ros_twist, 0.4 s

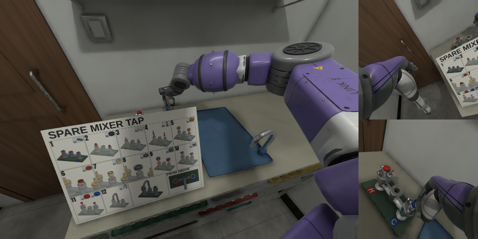R 632 -188 131, 0 0 -100, 100 9 0, 0, tips 18 38 107, 19 51 108, 6 44 74, -10 40 66. L 401 291 319, 0 0 -100, -100 0 0, 96, tips 15 12 123, 21 -106 124, 4 -106 125, -13 -107 122. Base. Head -24 41. Camera 158 -34 485, 69 -31 -66, -41 -91 0

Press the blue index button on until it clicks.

right_twist: {linear: {x: 0.000, y: 0.002, z: -0.023}, angular: {x: 0.00, y: 0.00, z: 0.00}}
right_gripper: {position: 0.000}
right_thumb: {thumb_x: 0.001, thumb_y: 0.004, thumb_z: -0.002}
right_index: {index_x: 0.001, index_y: -0.008, index_z: -0.004}
right_middle: {middle_x: 0.000, middle_y: 0.000, middle_z: 0.000}
right_ring: {ring_x: 0.000, ring_y: 0.000, ring_z: 0.000}
left_twist: {linear: {x: 0.000, y: 0.000, z: 0.000}, angular: {x: 0.00, y: 0.00, z: 0.00}}
left_gripper: {position: 0.096}
left_thumb: {thumb_x: 0.000, thumb_y: 0.000, thumb_z: 0.000}
left_index: {index_x: 0.000, index_y: 0.000, index_z: 0.000}
left_middle: {middle_x: 0.000, middle_y: 0.000, middle_z: 0.000}
left_ring: {ring_x: 0.000, ring_y: 0.000, ring_z: 0.000}
cmd_vel: {linear: {x: 0.000, y: 0.000}, angular: {z: 0.000}}
head: {pan: 0.00, tilt: 0.00}
